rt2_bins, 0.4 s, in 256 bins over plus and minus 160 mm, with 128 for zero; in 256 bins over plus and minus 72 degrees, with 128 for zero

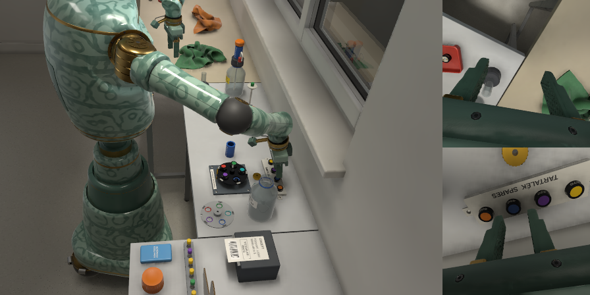R 491 -391 57, 17 -5 -98, 32 95 1, 31. L 320 278 196, 0 1 -100, 0 100 1, 70. Camera -139 -1188 1004, 34 67 -66, 92 -38 8

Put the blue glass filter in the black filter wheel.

0 128 127 127 128 128 128 184 128 128 128 128 128 128 92
